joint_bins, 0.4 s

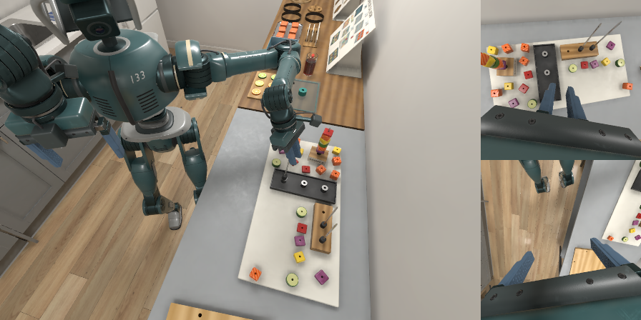R joints 140 7 -108 72 -41 98 -120, 417 -2 1292, 0 0 -100, 0 100 0, 110. L joints 96 98 -83 125 -107 92 69, 358 483 1079, 29 30 -91, 70 -71 -1, 22. Torso joints 437. Base. Camera 742 250 1659, -57 9 -81, 18 98 -1

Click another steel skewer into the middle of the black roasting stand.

128 128 128 128 128 128 128 255 108 100 117 63 126 75 65 50 128 128 128 128
